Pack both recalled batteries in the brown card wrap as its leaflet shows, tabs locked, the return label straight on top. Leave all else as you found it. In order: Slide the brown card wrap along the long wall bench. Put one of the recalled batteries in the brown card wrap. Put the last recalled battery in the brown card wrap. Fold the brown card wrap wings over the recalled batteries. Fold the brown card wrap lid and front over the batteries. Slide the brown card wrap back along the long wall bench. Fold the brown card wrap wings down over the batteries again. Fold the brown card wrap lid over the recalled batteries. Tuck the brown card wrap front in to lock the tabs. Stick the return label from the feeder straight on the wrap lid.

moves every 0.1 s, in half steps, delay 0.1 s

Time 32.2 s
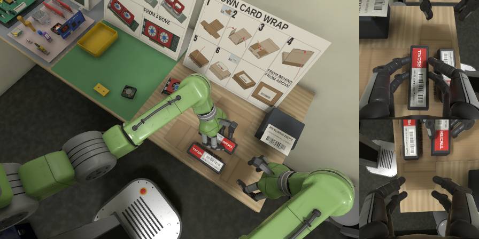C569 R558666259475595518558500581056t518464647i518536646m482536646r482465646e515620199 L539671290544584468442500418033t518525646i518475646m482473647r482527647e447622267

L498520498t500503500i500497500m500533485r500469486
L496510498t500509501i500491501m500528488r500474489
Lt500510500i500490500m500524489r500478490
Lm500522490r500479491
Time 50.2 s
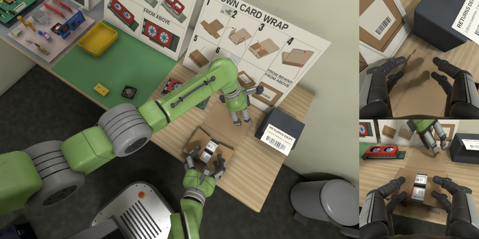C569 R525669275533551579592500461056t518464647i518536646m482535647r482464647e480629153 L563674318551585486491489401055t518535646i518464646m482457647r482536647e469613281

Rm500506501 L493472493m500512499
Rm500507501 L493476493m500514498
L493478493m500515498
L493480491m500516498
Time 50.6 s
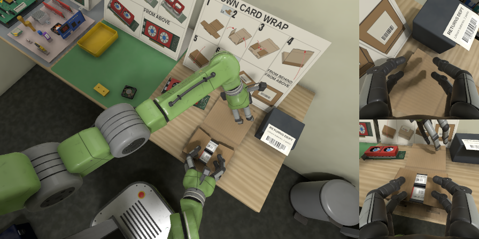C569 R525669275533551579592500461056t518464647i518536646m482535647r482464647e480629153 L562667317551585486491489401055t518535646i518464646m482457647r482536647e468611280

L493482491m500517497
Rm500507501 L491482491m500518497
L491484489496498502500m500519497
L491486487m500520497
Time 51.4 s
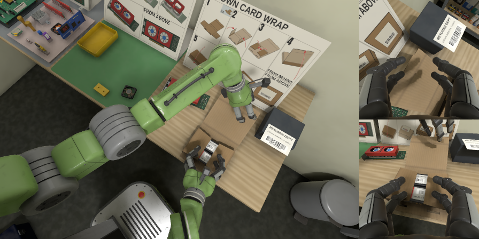C569 R524669275533552579592500461056t518464647i518536646m482536646r482465647e480629153 L560658315552585487492490401055t518535646i518464646m482459647r482536647e466609278

L488488483m500524496
L486488481
Rm500507502r500496501 L488490481m500524495
L490498483m500524495
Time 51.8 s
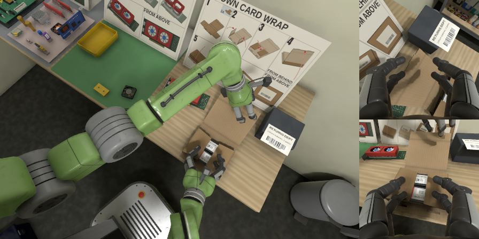C569 R524669275533552579592500461056t518464647i518536646m482536646r482465647e480629153 L559654313552585487492490401055t518535646i518464646m482461647r482536647e464609277

hold
Rr500496500
hold
Rr500495500 L499512492m500521496
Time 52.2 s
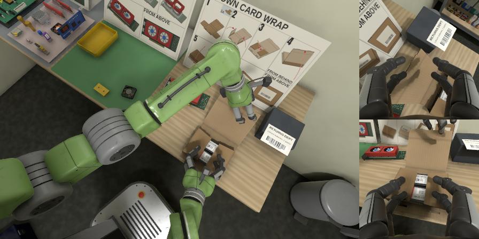C569 R524669275533551579592500461056t518464647i518536646m482536646r482465647e480629153 L558652312551585487492490401055t518535646i518464646m482465646r482536647e463608276

L506508501
L516504517
L525524528
L530548537m500497501
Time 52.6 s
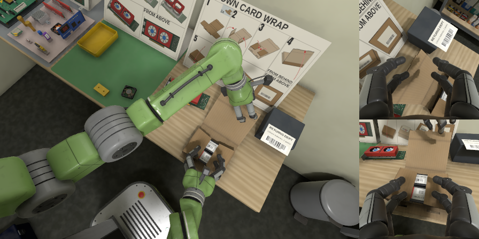C569 R524669275534551579592499461056t518464647i518536646m482536647r482464646e480629153 L559652314550585486492489401055t518535646i518464646m482477644r482536647e465607278

Rm500508502r500496501 L526570536496500502500m500484503
L519574528494500503500m500482503
L510572517494498505500
Rm500509501 L503562508494498505500
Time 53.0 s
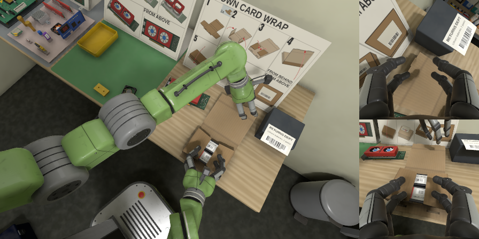C569 R525669275534551579592499461056t518464647i518536646m482535647r482464646e480629153 L564665320549586483492485401055t518535646i518464646m482470646r482536647e472606285

L495532494492500505500e509506509
Rm500509501e500504502 L488498485489500507500e500510502
L488470483491500507500e498500498
L491454487492500505500e498490498
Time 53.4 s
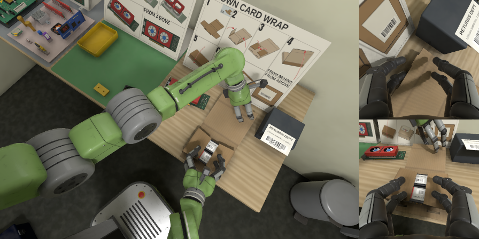C569 R525669275534551579592500461056t518464647i518536646m482536647r482464646e480629153 L563672319545586478493479403055t518535646i518464646m482464646r482536647e475607287

L490444485494500505500
L484442481
L475442474500500500500m500500501
L465446471
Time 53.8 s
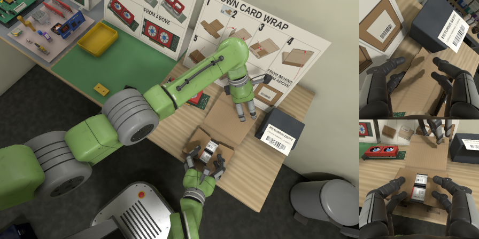C569 R525669275533551579592500461056t518464647i518536646m482536646r482464646e480628153 L561661316543587475494475403055t518535646i518464646m482464646r482536647e473605285

Rm500509502 L451454467502500498500
L436462466504500498500m500502500
L422472463504502498500
Rm500510501 L414478464
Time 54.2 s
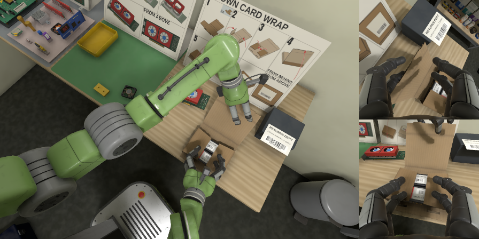C569 R525669275533551579592500461056t518464647i518536646m482536647r482464647e480629153 L552651309545586478494478403055t518535646i518464646m482462647r482536647e463608277

L435486476500500500500m500503499
L471496491
hold
hold
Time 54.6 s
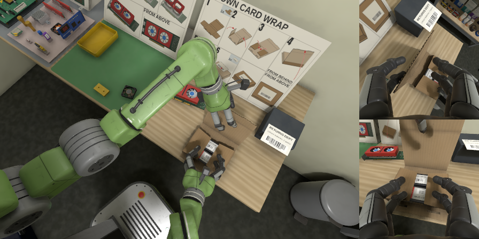C569 R524669275534551579592500461056t518464647i518536646m482537647r482464647e480629153 L539648304546586479493480402055t518535646i518464646m482464647r482536647e452611270

L488502485487500507500
L475500466475498512500
L468500459469498515500e496492502
L470504461467496515500e496500504
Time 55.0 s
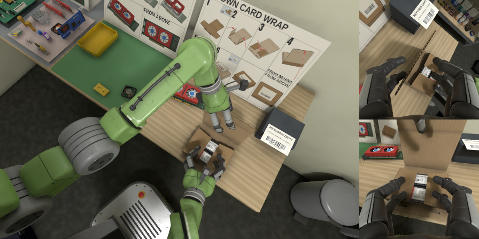C569 R524669275533551579592500461056t518464647i518536646m482536646r482464647e480629153 L537648301543586472495471404055t518535646i518464646m482464646r482536647e451609271

L475510468467494513500
L479514474467494511500
Rm500508502 L480518476467494511500
L482518478467492511500e497500510
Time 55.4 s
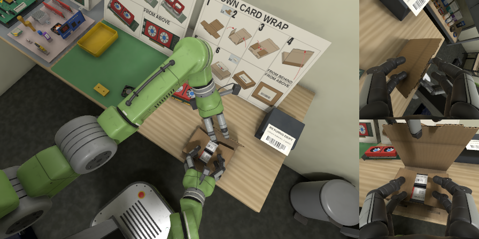C569 R524669275533551579592500461056t518464647i518536646m482537646r482464647e480629153 L531649293537581454502450413055t518535646i518464646m482465646r482536647e451608272

L482518480467490511500e497510508
L486520483471492509500e499512510
Rm500508501e500502502 L508532497482496506500m500502501e512514515
L531542513494498501500
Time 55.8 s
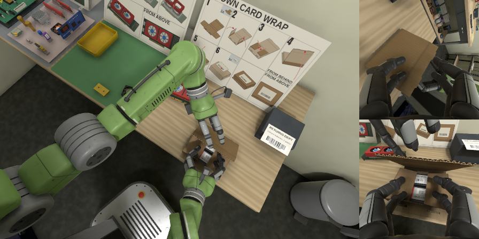C569 R524669275534551579592500461056t518464647i518536646m482536647r482464647e480629153 L527652288535571439511433427055t518535646i518464646m482464646r482536647e450609273

L545546524502500498500m500500501
L547544530508500495500
L545544530511498493500m500497500
L541542530511498493500
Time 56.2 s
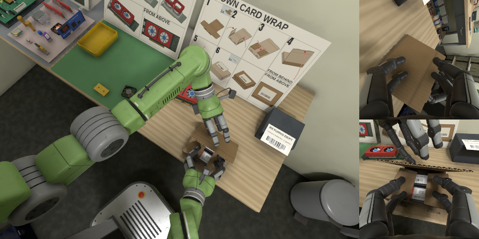C569 R524669275534551579592500461056t518464647i518536646m482536647r482464647e480629153 L534661292535570438510431428055t518535646i518464646m482467647r482536647e456612279

L535540527509498493500m500496500
L528538523509498493500m500498500
L520536516
L511532511506500497500
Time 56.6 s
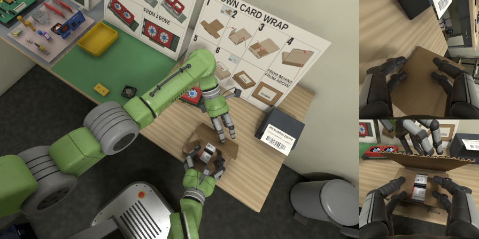C569 R524669275534551579592500461056t518464647i518536646m482536647r482464647e480629153 L542669298538572442508435424055t518535646i518464646m482464647r482536646e461614283

L505520506
Rm500507501
hold
hold
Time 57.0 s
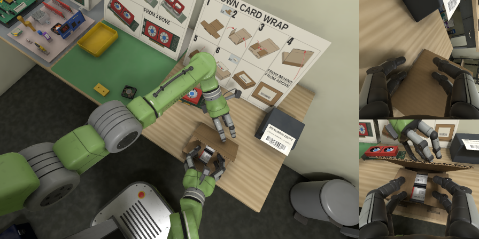C569 R524669275534551579592500461056t518464647i518536646m482536647r482464647e480629153 L543673299539573443507436423055t518535646i518464646m482464647r482537646e463615284

L495502494r500498500
L491500487
L491494487
L495486490
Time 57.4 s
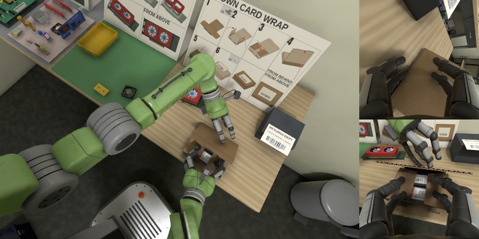C569 R525669275533551579592500461056t518464647i518536646m482536646r482464647e480629153 L542673298539573444507437423055t518535646i518464646m482464647r482535646e461616282

L495484490r500501501
L493482489m500504500
Rr500497501 L491482487m500507499
L487484485m500510498r500502500
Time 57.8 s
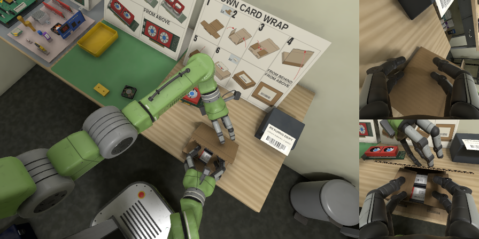C569 R525669275533551579592500461056t518464647i518536646m482536646r482463647e480629153 L541670296540573444507437422055t518535646i518464646m482457647r482534647e459616280

L486488483m500513498r500502500
L484492481m500516498
L484496477m500517498
Rr500499501 L486502479m500519498r500501500
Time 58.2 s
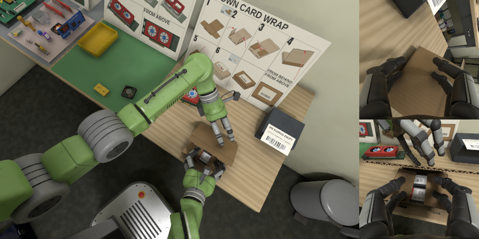C569 R524669275533552579592500461056t518464647i518536646m482537646r482463647e480629153 L539666294540573445506438422055t518535646i518464646m482455647r482536647e457616278

L500506496492498505500m500519498r500500499
Rm500506502 L516508517489498507500t500497500i500503500m500506500r500497500
R502522496 L525506526489498507500t500492500i500508500m500498501r500491500
Rr500498500 L523504526491500507500t500488500i500512500m500494501r500488500
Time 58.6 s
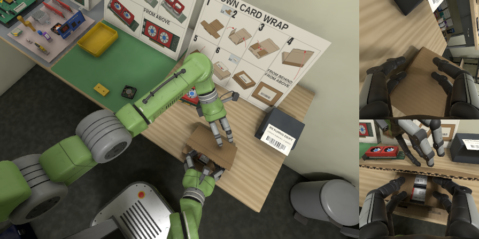C569 R524669275533551579592500461056t518464647i518536646m482538646r482464647e480629153 L538666294539573444507437423055t518535646i518464646m482464645r482536646e458615279

L516508521492500505500t500488500i500512500r500488500
Rm500505502 L512512517494498503500t500489500i500512500r500488500
L509516513494498503500t500498499i500504499m500508499r500496499
Rm500506501 L509514511496500504500t500491497i500513496m500522497r500486496
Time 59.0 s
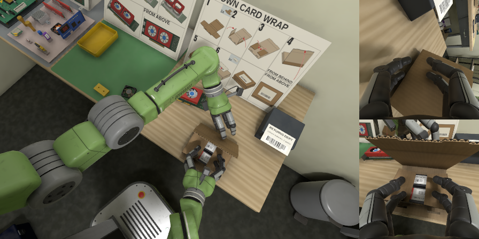C569 R525669275534551579592500461056t518464647i518536646m482536647r482463647e480629153 L543668298536570439510432428026t518520647i518478646m482459647r482522647e464611286

Rr500501500 L509514511496500504500t500483493i500524490m500533492r500476490
L507514509496500504500t500479491i500528486m500533489r500471486
L505514506t500484493i500522489m500524491r500478489
Rm500505501 L502512500498498502500t500490496i500514494m500511497r500490496
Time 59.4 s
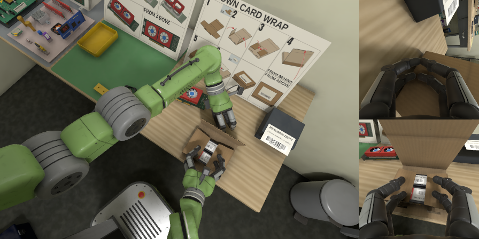C569 R524669275534551579592500461056t518464647i518536646m482537647r482463647e480629153 L544671301534569436512429430000t518507642i518496640m482489640r482501638e468609290

Rr500501500 L498510496t500511505i500486507m500494507r500517509
L495508494498500500500m500493506r500521509
L495508492r500522508
Rr500501500 L493506487r500519505
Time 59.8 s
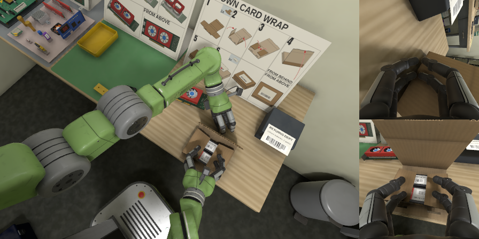C569 R524669275534551579592500461056t518464647i518536646m482537647r482463647e480629153 L544673300533568435513429431010t518514646i518488645m482485646r482508644e469609291

Rm500504501 L490502481r500515504
L488498477m500501500
L486496475502500500500t500499500i500501500r500504501
Rr500502500 L484498477504500498500r500500501
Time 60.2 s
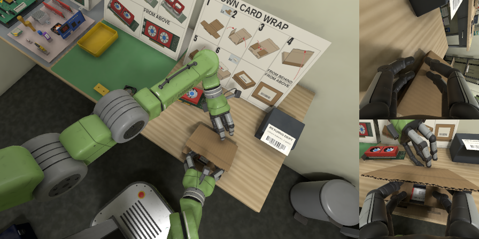C569 R524669275534551579592500461056t518464647i518536646m482537647r482463647e480629153 L542673298534568435513428431019t518517647i518483647m482483647r482525649e466611288

Rm500504501 L486510479508500495500r500498500
Ri500500501 L488520483511502493500r500497500
L490524485m500503499r500495499
Rm500503501 Lr500492499e486540483
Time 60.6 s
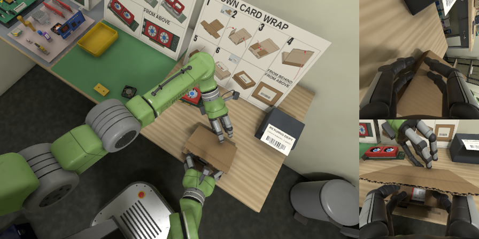C569 R524669275534551579592500461056t518464647i518536646m482537646r482463646e480629153 L541671296538570439510432428017t518516647i518483647m482482647r482526648e462614283

Ri500499500r500502500 Lr500490499
Lm500503499r500488499
Ri500499500r500503500 Lr500486499
R500520496 Lr500485499
R495508490i500499500m500502501 L491524487506502501500m500504499r500483498
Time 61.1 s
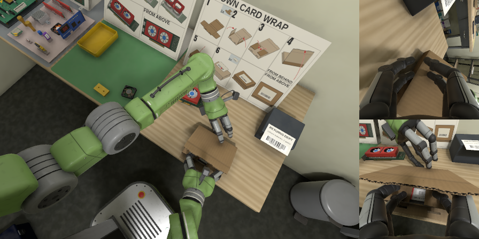C569 R524669275534550579592500461056t518464647i518536647m482537646r482463646e480629153 L541671296538570439510432428017t518516647i518484647m482482647r482526648e461615283

R486498481494500503500 L491526487508502499500r500482497
R474496464496504502500 L490526485510502497500r500479496
R465494451498506502500i500499500m500501501e499488474 L490522485512502495500m500504498r500477495e480536476
R458496444498506500500 L491512487514502495500r500477495
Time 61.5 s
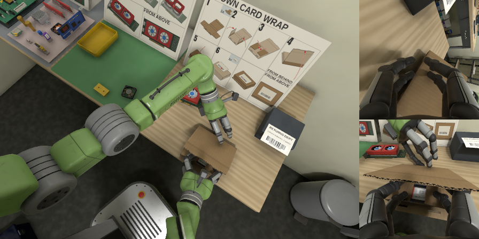C569 R522669272534552578592500460055t518464647i518535647m482538647r482466646e479627149 L540673296538570440509433427017t518516647i518484647m482482647r482525649e460617281

R456498442500506500500m500499500r500499500 L495504492514502495500m500501500r500485496
R461498446500506500500i500501500 L495504494514502495500m500498501r500492497
R465492453500508500500m500498499r500498500 L495504494512502495500r500498499
R477484470500508500500m500498499 Lm500498501r500504501
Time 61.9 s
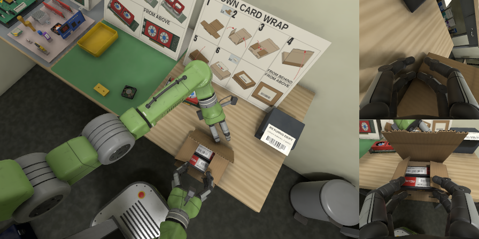C569 R514668260537553576590500456055t518464647i518535647m482538648r482466646e482628136 L540674294540574446506439421017t518516647i518484647m482485646r482502643e457621277

R491478489500510500500 L498502496504502498500r500508502
R514472523500514500500 Lm500499500r500510503
R531470547500516500500 Lr500512503
R524480538500512500500 Lr500510503
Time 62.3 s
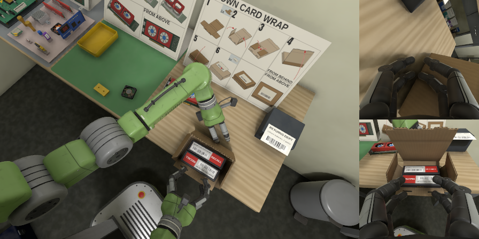C569 R512664258542553574587500450056t518464647i518536647m482536647r482464646e486629135 L539675294541575448504442419017t518516647i518484647m482484647r482507644e456622276

R510492515 Lr500510503
R500498500 Lr500508502
Lr500507502
hold
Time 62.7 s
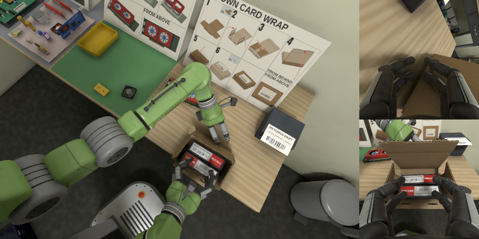C569 R516662263546553571584500446056t518464647i518536647m482536647r482464646e485631141 L539675294541575448504442419017t518516647i518484647m482483646r482515646e456622276

Lr500504501
R498502498 L498500498
L496498496
hold
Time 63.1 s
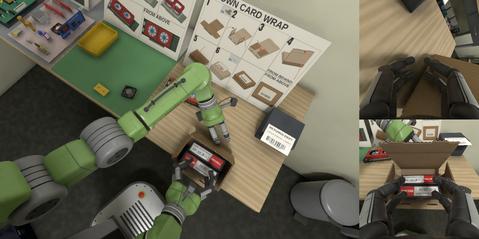C569 R516662263546553571584500446056t518464647i518536647m482536647r482464646e485631141 L539674294541575448504442419017t518516647i518484647m482483646r482518647e455622276

Lr500502501
hold
Lr500501500
R491506491496502502500e504488498 L497488508504502500500t500506500i500494500m500494500r500507500e502482504
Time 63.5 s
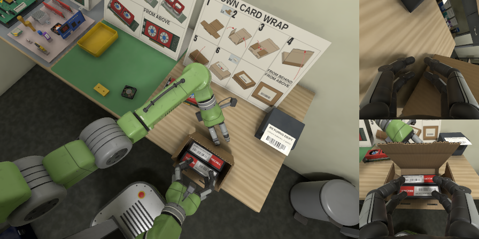C569 R516662263546553571584500446056t518464647i518536647m482536647r482464646e485631141 L539674293541575448504442419017t518516647i518484647m482483646r482518647e455622275

R480518478491504507500e512492495 L492468523510506501500t500511500i500489500m500489500r500514500e505472508
R473530468487506509500e514502495 L484452542516508498500t500515500i500484500m500484500r500517499e503472512
R475538470485506510500 L473456555522508498500t500514500i500485500m500486500r500513499e495484515
R482540480485504510500 L464458568526508495500r500506500e489488515
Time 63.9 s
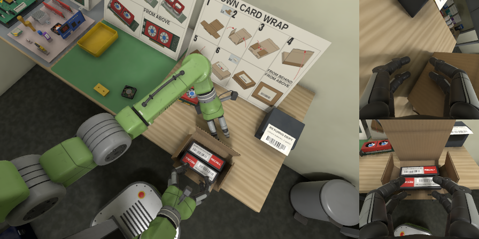C569 R512667258546560566582500443056t518464647i518536647m482536647r482464646e487630140 L537668300539579453501449414043t518530647i518471647m482471647r482532647e455618277

R489544487485502510500 L455468577528508495500r500502500e483494514
R495542494489500509500 L451476573527508491500t500501500m500498500
R500534502492500505500 L454484561525508486500
R505522508496500502500 L458490538520508478500
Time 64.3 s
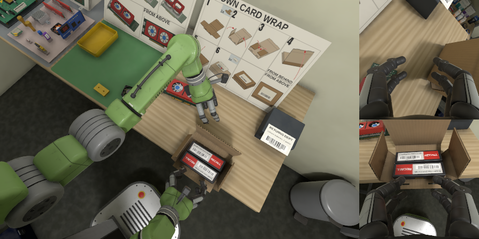C569 R510676256542568560581500442056t518464647i518536647m482536647r482464646e487631141 L528662315542585467493466406056t518536647i518464647m482465646r482536647e451617279

R509512511 L463496516517508472500
R511504513 L466502499515508468500
R512498517 L467504493513510467500
R512498519 L469504493511510465500
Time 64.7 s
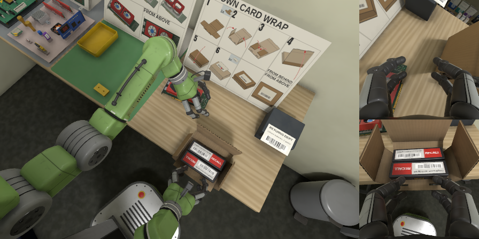C569 R512678258542569559581500442056t518464647i518536647m482536647r482464646e486632144 L521661319557578474483481403056t518536647i518464647m482464646r482536646e442624274

R514496521 L471504495509510465500
R514496519 L469504495511508465500
R514494519 L469504493511508465500
R514496519 L475504492509506471500
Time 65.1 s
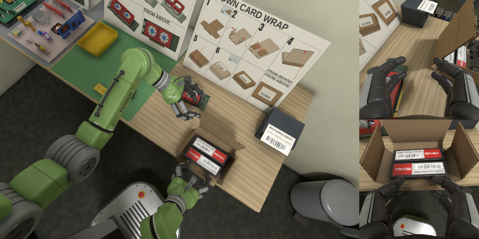C569 R515678263542569559581500442056t518464647i518536647m482536647r482464646e484634148 L515662318573564476473495404056t518536647i518464647m482464646r482536646e433630267

R514496519
R514496519
R516498519r500499501
R518500522r500499501 L500500500
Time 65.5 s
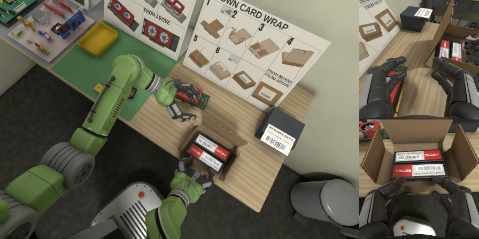C569 R518677266542569559582500442056t518464647i518536647m482536646r482464646e484634153 L513662317578557476471501404056t518536647i518464647m482464646r482536646e430633263

R516502523
R512502517
R507502507
hold
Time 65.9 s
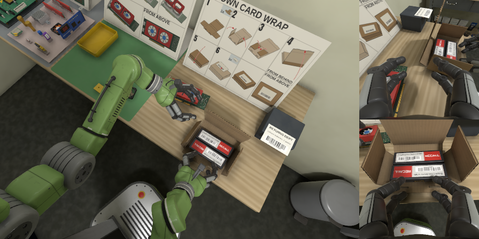C569 R521677271542569559581500442056t518464647i518536647m482536646r482464647e484635157 L513662317578558476471500404056t518536647i518464647m482464646r482536646e430633263

hold
R495490490500494500500 L502498496500508502500
R490476483500486500500 L504498496502514504500
R493466487498476500500 L502500496503512506500
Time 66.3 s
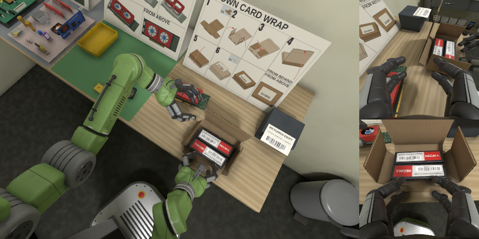C569 R520675270540569560583500444056t518464647i518536647m482536647r482464647e484635157 L513662317577558474467500405056t518536647i518464647m482464646r482536646e430633264

R499462494496470500500 L501500494500506504500
R504460502496466500500
R509460505496462502500 L500498496500502500500
R513462507496462502500
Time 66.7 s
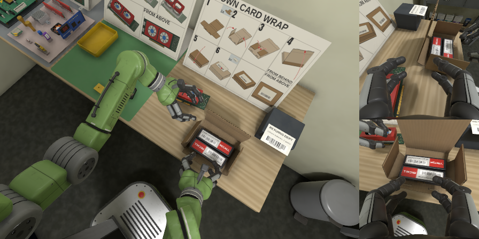C569 R520668269526571565593499464056t518464647i518536647m482536647r482464647e481633155 L513662316574560471463500407056t518536647i518464647m482464646r482536646e432632266

R515462509498462500500
R517466506496460500500
R522468504496460500500 L500498498
R526474501496460500500
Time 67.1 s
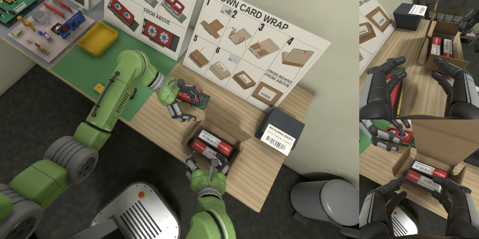C569 R523661271506573568600499491056t518464647i518536647m482536647r482464647e481632162 L513662316574560470463500407056t518536647i518464647m482464646r482536646e432632266

R530478499496462500500
R536480497496462500500
R538482496494462501500 L500500498
R540484496496460500500
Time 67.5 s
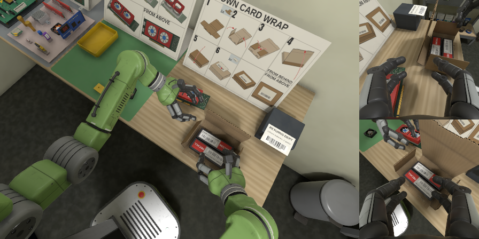C569 R529656271488575565598499519056t518464647i518536647m482536647r482464647e487630173 L513662316574560470463500407056t518536647i518464647m482464646r482536646e432632266

R544488494496462498500 L502500496
R555502483496464498500 L505500493
R562518474498468500500 L509500491
R544536478500480500500 L515502487
